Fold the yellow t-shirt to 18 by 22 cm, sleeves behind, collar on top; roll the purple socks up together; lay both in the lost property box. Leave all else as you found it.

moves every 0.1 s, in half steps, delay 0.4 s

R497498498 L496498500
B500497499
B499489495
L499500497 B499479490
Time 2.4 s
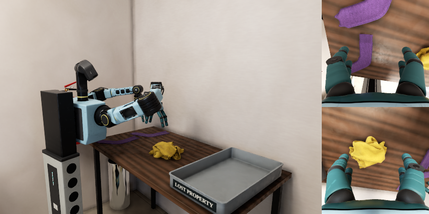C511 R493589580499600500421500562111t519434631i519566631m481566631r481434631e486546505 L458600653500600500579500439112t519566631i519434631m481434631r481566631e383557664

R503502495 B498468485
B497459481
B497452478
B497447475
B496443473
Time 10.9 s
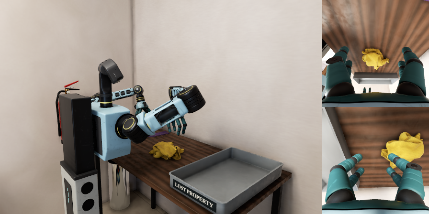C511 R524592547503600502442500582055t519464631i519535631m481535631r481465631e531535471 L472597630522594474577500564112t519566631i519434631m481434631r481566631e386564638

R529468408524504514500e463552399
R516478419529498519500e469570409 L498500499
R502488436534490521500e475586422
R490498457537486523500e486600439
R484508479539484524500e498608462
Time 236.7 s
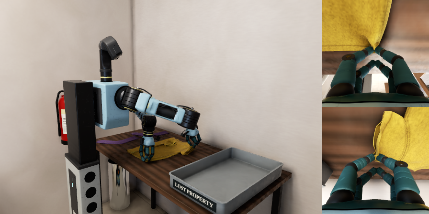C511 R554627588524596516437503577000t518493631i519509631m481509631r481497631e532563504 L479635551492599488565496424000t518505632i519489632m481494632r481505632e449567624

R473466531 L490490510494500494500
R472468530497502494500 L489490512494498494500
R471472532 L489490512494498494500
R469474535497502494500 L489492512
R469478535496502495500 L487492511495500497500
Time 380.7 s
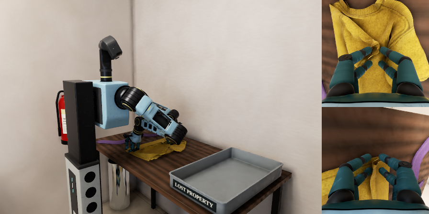C511 R450635588463590525446458573018t518483631i519517631m481518631r481483631e518586515 L519634620500593536567527430020t519518631i519483631m481484631r481517631e451559626

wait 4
R500500496498500499500 L500498496
R503500490497500498500 L505498491498500499500
R509500484495500497500 L509498484498500496500
R513498482495498497500 L511496481496500495500
R515498478494498494500 L511494481496500495500
R515496478493498492500 L511492481495502497500
R514492480492498491500 L508488482495502497500
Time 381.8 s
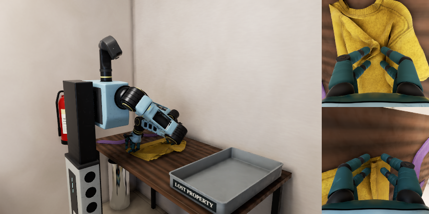C511 R451635588464590524446459574022t518481631i519519631m481520631r481480631e519585515 L520634619500593536567527430022t519519631i519481631m481481631r481519631e451559625

R513486482493498489500 L505482482492502498500
R511480485493500489500 L503478486492502498500
R508478486492500491500 L501476489492502498500
R506474490493498492500 L499474490
R503474490495498493500 L498474492494500499500
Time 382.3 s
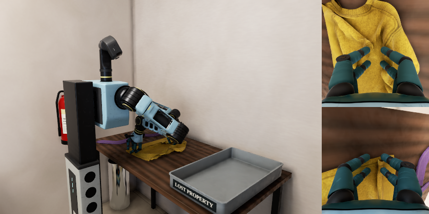C511 R454635583467592519444464575022t518481631i519519631m481520631r481480631e520584514 L523633615503594533567523429022t519519631i519481631m481481631r481519631e452559623

R503478495497498494500 L497478494
R499484497496500495500 L497482498
R498492499
hold
R498498499
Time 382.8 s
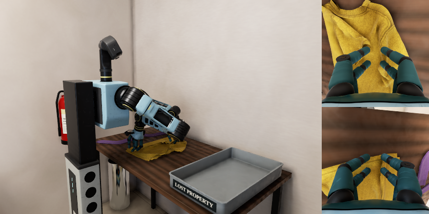C511 R457630580474595515441472576022t518481631i519519631m481520631r481480631e522581516 L524628612504596528566518427022t519519631i519481631m481481631r481519631e452557625

hold
hold
R515498490498500499500t500497500i500503500m500502500r500498500 L490492506497502498500t500503500i500497501m500497500r500503501
R531494481496498495500 L480486511493502496500
R557490468492498493500 L464476519489502496500i500497500m500497500r500503500
R574488459490498490500i500501500 L451470521486504497500r500501500
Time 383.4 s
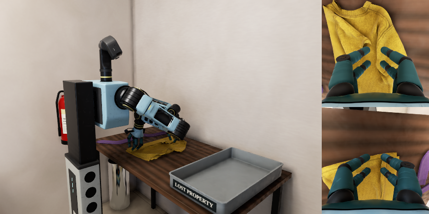C511 R457628580476596513440475576022t518481631i519519631m481520631r481480631e522581517 L524626612504596527566517427022t519519631i519481631m481481631r481519631e452556626

R587488455488498489500 L443468520484504496500
R591488453486498488500 L437470517481504496500
R595488455488498489500 L435476514481502496500
R595488457488498489500 L433482508481502496500
R596490456495498488500 L432490503482502499500
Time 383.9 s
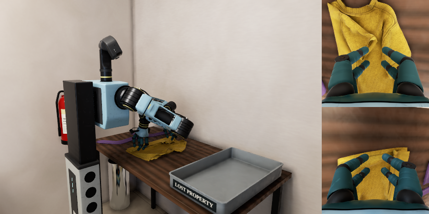C511 R468626574479597509439480577027t518478631i519522631m481521631r481479631e526577511 L518622615508598520565510425028t519522631i519478631m481478631r481522631e447555635

R596492456501500487500 L428496498483502502500
R596494456507500488500 L424498492482502504500
R596494456508500486500 L420496487482502504500
R598494461508500486500 L415498479482500504500
R597494470510500487500 L411500470482500504500
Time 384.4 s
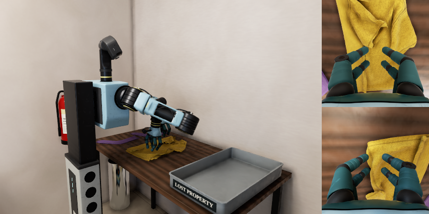C511 R489624565487599502436490577027t518478631i519522631m481522631r481479631e530568497 L504618616512599507564498423028t519522631i519478631m481478631r481522631e433554649

R595494490511500488500 L410500456481500505500
R589494509512500486500 L416502441481502505500
R582494526511500488500 L431506424483502506500
R574494535512500491500e507494511 L447510410484500505500
R565496539513500494500 L464514401486500504500
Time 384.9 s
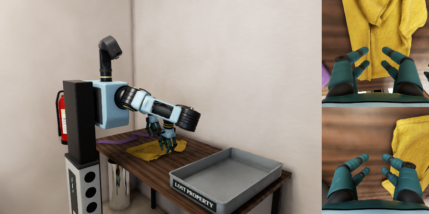C511 R511623557496599509436490576027t518478631i519522631m481522631r481479631e528558479 L487617612511599494563488424028t519522631i519478631m481478631r481522631e419555657

R559496538513500494500 L474514400488500505500
R544496532 L484512415491500504500
R530496524507500495500 L490508437492500502500
R515498513 L495504465
hold
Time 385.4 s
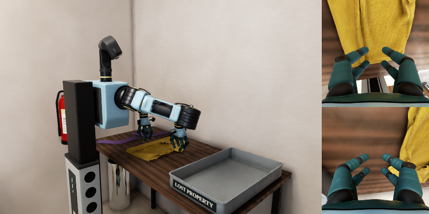C511 R529622564502598518435488575027t518478631i519522631m481522631r481479631e528556478 L474619594508598482563481425028t519522631i519478631m481478631r481522631e415560658

hold
hold
R498500508500504500500i500499500 L500500491500500500500
R500500516499510502500t500504499i500494499m500495499r500505499 L504502477502500501500
R502502529498516503500t501500500i500499500m500501500r500499500 L508504461502500504500
